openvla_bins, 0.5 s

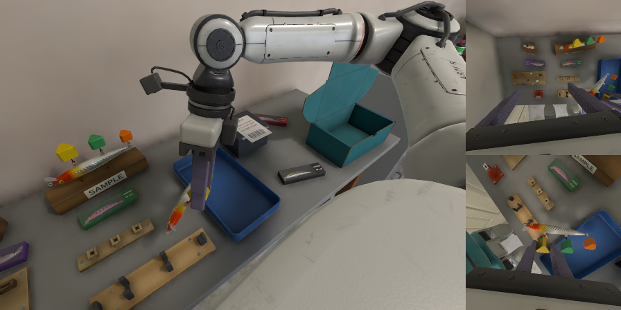R -59 75 413, -14 85 50, 14 -48 86, 35. L -400 -4 200, 0 73 68, 72 -47 50, 128. Base. Camera 1297, 0 -73 -68

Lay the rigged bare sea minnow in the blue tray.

155 119 162 136 59 136 0 128 128 128 128 128 128 255 128 128 128
